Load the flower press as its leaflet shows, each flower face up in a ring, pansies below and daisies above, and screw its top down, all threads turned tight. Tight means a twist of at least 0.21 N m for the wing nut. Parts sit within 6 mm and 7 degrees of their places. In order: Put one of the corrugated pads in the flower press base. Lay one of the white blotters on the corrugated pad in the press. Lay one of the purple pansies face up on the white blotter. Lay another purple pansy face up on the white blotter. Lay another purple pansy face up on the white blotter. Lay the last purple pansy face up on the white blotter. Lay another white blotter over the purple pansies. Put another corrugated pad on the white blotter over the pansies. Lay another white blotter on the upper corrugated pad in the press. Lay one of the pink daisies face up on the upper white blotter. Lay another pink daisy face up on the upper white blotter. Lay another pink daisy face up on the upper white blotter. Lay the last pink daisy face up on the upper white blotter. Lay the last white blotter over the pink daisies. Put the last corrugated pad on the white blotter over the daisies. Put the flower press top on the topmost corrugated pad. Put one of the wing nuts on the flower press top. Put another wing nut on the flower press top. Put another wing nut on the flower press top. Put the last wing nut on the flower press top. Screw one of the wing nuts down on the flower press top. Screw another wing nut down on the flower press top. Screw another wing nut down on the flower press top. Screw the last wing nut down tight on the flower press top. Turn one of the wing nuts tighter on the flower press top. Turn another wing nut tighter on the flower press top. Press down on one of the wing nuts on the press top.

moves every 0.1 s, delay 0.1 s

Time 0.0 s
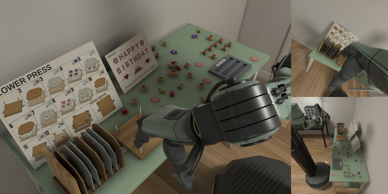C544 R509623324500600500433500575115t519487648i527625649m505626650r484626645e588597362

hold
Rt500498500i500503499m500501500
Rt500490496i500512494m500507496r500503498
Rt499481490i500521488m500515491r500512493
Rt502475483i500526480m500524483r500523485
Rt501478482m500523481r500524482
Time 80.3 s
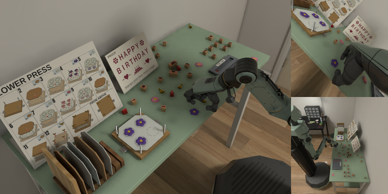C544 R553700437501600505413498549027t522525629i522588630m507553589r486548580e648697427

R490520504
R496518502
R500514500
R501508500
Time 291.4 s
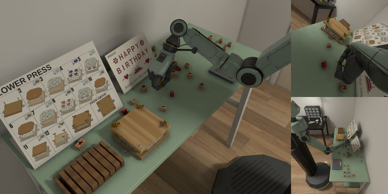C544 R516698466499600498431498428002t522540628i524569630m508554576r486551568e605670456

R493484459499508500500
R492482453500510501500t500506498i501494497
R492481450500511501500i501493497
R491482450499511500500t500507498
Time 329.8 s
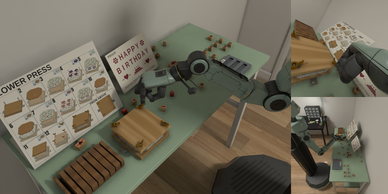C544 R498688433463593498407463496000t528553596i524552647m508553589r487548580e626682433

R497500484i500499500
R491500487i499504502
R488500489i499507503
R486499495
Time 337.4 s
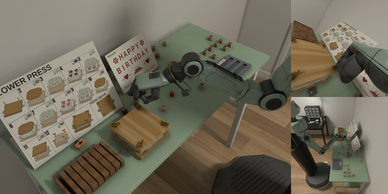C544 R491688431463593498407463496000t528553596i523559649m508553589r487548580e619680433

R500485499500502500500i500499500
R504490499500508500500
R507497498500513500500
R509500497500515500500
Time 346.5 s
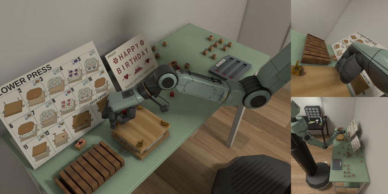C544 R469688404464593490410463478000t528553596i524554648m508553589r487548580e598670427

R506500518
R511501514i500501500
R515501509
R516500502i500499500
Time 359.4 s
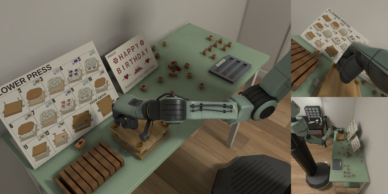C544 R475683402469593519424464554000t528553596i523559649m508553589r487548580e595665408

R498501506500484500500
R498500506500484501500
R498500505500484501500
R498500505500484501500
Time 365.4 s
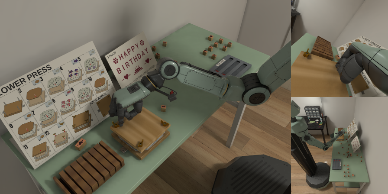C544 R476688407466593483415462464000t528552597i524555648m508553589r487548580e600671432

R499499492500517500500
R499499493500510501500
Ri499507502
Ri499507502
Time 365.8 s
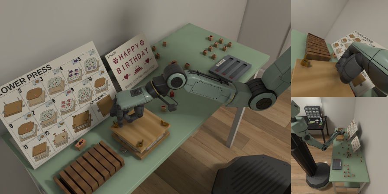C544 R476688406463593491409462481000t528553596i523556648m508553589r487548580e605673428

hold
R499499497i499508502
R502499500
R504499503499501500500
R503499504500506500500i499508502
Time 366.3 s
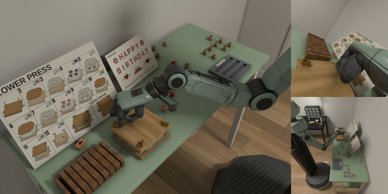C544 R477688406463592490409462481000t528553596i523558649m508553589r487548580e606674428

R502500502500512499500i499503501
R501500499500515499500i499500500
R501500499500515500500i500498499
R501500499500515500500
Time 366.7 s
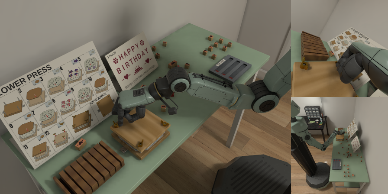C544 R477688407463593496407463498000t528553596i523560650m508553589r487548580e607675425

R501500499501515499500
R500500499501515499500i500498500
R500500499501514500500i500499500
R499500497500508500500
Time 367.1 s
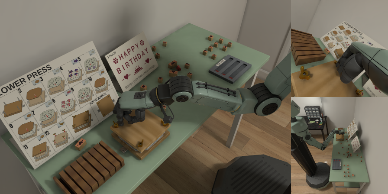C544 R478688407463593505409463519000t528553596i523557649m508553589r487548580e606674420

R498500495
R496500494
R494499494501500500500
R493499493
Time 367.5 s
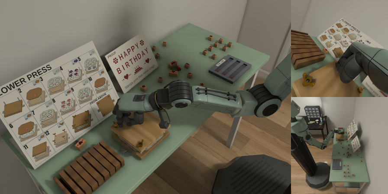C544 R477688405464593506410463523000t528553596i523557649m508553589r487548580e605673419

R493500491
hold
hold
R497499495i499506502
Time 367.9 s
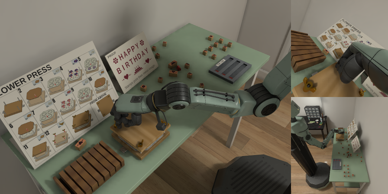C544 R475688404464593508410463523000t528553596i524553647m508553589r487548580e603672418

Ri499507502
Ri499508503
R500500498i498509503
R505500501
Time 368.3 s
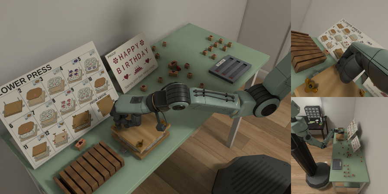C544 R475688403464593507410463523000t528553596i524554647m508553589r487548580e603672418

R507499504500502500500i499508503
R505499503500509500500i499507502
R502500500500514500500i500499500
R501500498500516500500i500496499
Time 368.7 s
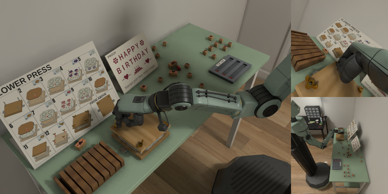C544 R477688404464593509411463528000t528553596i523562650m508553589r487548580e605672417

R500500498500516499500
R500500499500516499500i500498499
R500500499500516499500
R501500499500516499500
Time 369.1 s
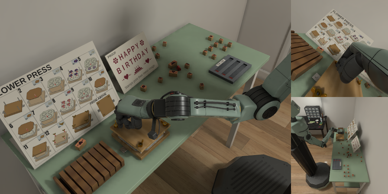C544 R478688404468593518422464551000t528553596i523557649m508553589r487548580e599668411

R499499498501514500500
R497499497
R496500496i500502501
R494500497
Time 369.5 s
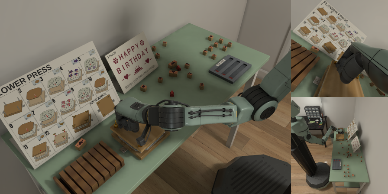C544 R477688404472593523431464563000t528553596i523557649m508553589r487548580e595664407

R492500497i500501500
R491499497
R490499496499500500500
R491499496
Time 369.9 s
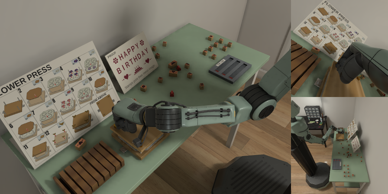C544 R475688403473593523431464563000t527552597i524555648m508553589r487548580e592661406

hold
hold
hold
R502499499
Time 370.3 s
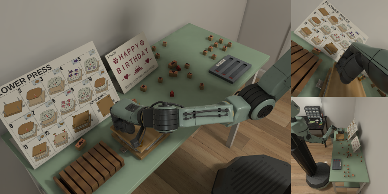C544 R474688402473593523431464563000t527552597i524554648m508553589r487548580e591661406

R508497499
R509490501i499504501
R506484502500499500500i499503501
R501487503500493500500i500502501
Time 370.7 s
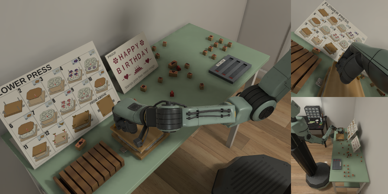C544 R476685402472593522431464563000t527552597i523556648m508553589r487548580e593663406

R498496504500487500500i500502501
R498501504500484500500i500501500
R499501504500484501500
R499500504500484501500
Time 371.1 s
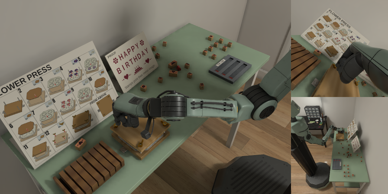C544 R476683403468593517420464548000t528553596i523557649m508553589r487548580e598668412

R498499504500483501500
R497500504500483501500
R498500505500484500500
R498500504499484500500
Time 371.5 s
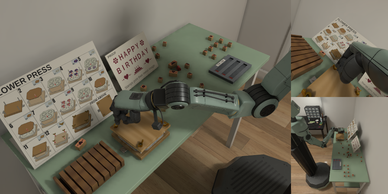C544 R475683404465593510412463529000t528553597i523557649m508553589r487548580e601670416

R498500504499484501500
R498500504500484501500
R497500504500484501500
R497500504499484500500
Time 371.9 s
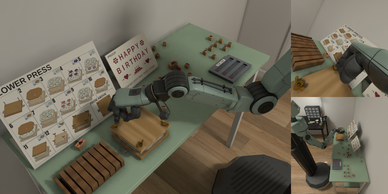C544 R473683406463593500407463504000t528553597i523557649m508553589r487548580e602672423

R497500504499484500500
R497500504499484500500
R497500504499483500500
R497500504500483500500
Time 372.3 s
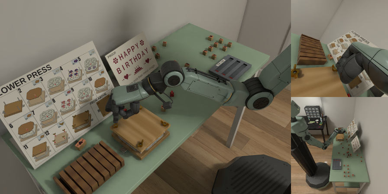C544 R472683407464593491409462482000t528553597i523557649m508553589r487548580e600671428

R497501505500484500500
R497500504499484500500
R497500503499484500500
R496500504499484500500
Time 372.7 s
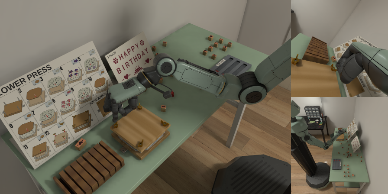C544 R471683408466593483416462462000t528553597i523557649m508553589r487548580e596668432

R496500504500484500500
R496500503500484500500
R497500503500484500500
R497500504499484500500
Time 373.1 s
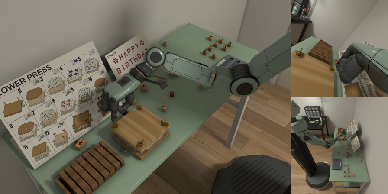C544 R469683409471592475428462443000t528552597i523557649m508553589r487548580e588663437

R496500504499484500500
R496500503500483500500
R496499503500484500500
R497499502500485500500
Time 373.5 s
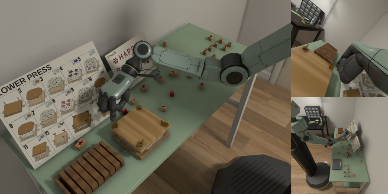C544 R468683410478592468447461425000t528552597i523557649m508553589r487548580e576650443

R497500502500485500500
R498504502500490500500
R500509501
R501512499
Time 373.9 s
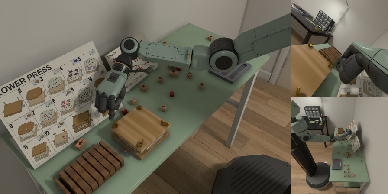C544 R467684411483592464461461417000t528552597i523557649m508553589r487548580e568640445

R500509499
R502505501
R505502502
R508501501
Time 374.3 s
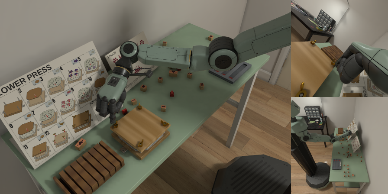C544 R468688411484592464461461417000t528552597i523557649m508553589r487548580e569641445

R510500500
R510500499
R511500498i500501501
R510500498
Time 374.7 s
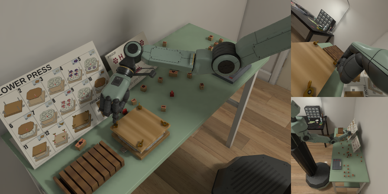C544 R470688411483592465460461417000t528553596i523558649m508553589r487548580e572645445

Ri500499500
Ri500498499
Ri500499500
Ri500497499
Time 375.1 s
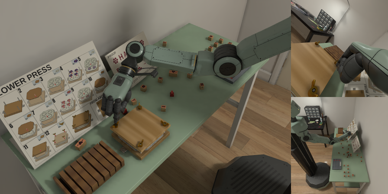C544 R472688412483592465460461417000t528553596i523561650m508553589r487548580e574647445

R505500496500504499500i501496499
R507500495500510499500
R508500494500513500500i501496499
R508500493499514500500i501494498
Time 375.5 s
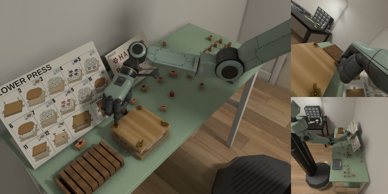C544 R472688412481592467454462420000t528553596i523560650m508553589r487548580e578652444

R508500493499514499500
R508500493500513499500
R507500494500508500500i501495498
R506500495499503500500
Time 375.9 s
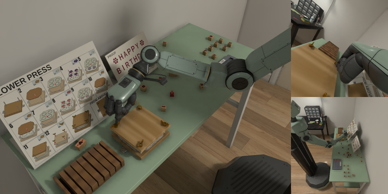C544 R473688411475592471437462432000t528553596i523559649m508553589r487548580e587662440

hold
Ri501493498
hold
R504499495500502500500
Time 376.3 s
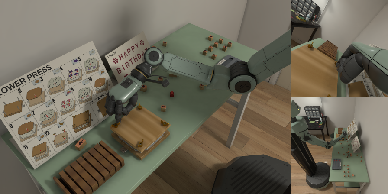C544 R474688411473592472435461435000t528553596i523559649m508553589r487548580e589663439

R505499493500510500500i501494498
R507500492500516499500
R508500491500518499500
R507500490500518500500
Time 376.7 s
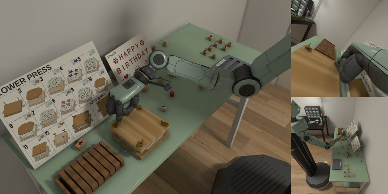C544 R474688410469592477424462447000t528553596i523558649m508553589r487548580e596669435

R506500490499518500500
R505499491499515500500
R504499491500507500500
hold
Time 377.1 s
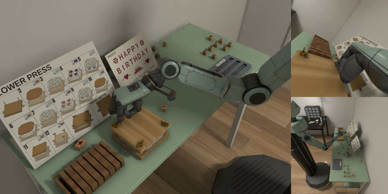C544 R475688410465592485414462467000t528553596i523558649m508553589r487548580e602672432

hold
R503499492500507500500
R504499490500515499500
R504499488499518499500
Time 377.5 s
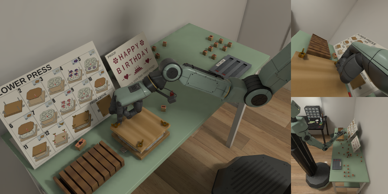C544 R475688409464592487412462472000t528553596i523557649m508553589r487548580e603673431

R503499488499518500500
R502499488500518500500
R502499488500517500500
R501499488500511500500i501495498
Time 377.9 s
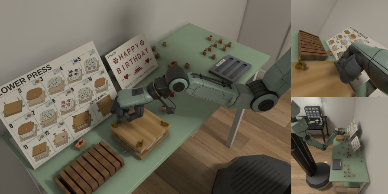C544 R476688408463593498407463501000t528553596i523557649m508553589r487548580e606674424

hold
hold
Ri501494498
R500499491500500500500i501493498
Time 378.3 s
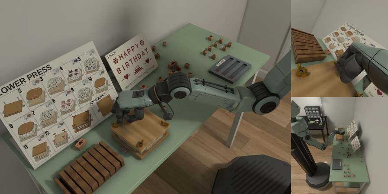C544 R476688408463593501407463507000t528553596i523557649m508553589r487548580e606674423

R500500490500506500500i501494498
R499500488500513500500i501495498
R499500488500516500500i501496499
R498500487500517500500
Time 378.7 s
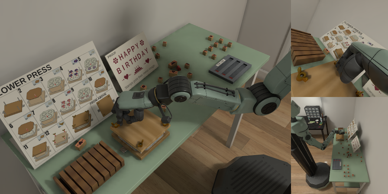C544 R477688407463593506409463520000t528553596i523557649m508553589r487548580e605673420

R498500487499517500500i501497499
R497500487499515500500
R496499488500509500500
hold
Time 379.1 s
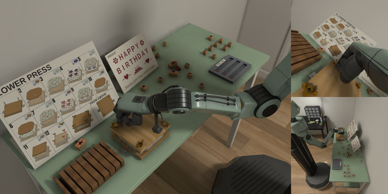C544 R477688407466593513416463540000t528553596i523557649m508553589r487548580e602671415

Ri501497499
hold
R496500491
R499500497i500497499
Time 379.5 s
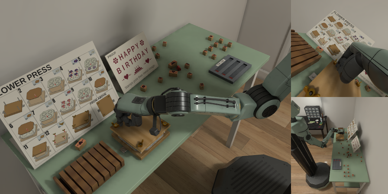C544 R477688407467593515417463542000t528553596i523557649m508553589r487548580e602670414

R501499503
R500494505
R500488505
R501484504500499500500i500499500
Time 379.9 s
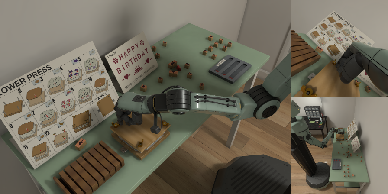C544 R477686408466593514417463541000t528553596i523556649m508553589r487548580e602671415

R502485501500496500500i500501500
R505488494500490500500
R510492487500485500500
R514496483500483500500i500502501
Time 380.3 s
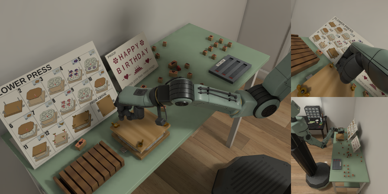C544 R479680406465593511413463532000t528552597i523556648m508553589r487548580e603671417

R515497481500482500500
R516499478500482500500
R516500478499482500500i499500500
R517500479499481500500
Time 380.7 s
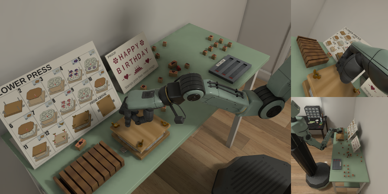C544 R486679397463593502407463508000t528553596i523558649m508553589r487548580e609675419

R516499481500482500500
R513499484500484500500
R509501488499486500500
R504504494499491500500
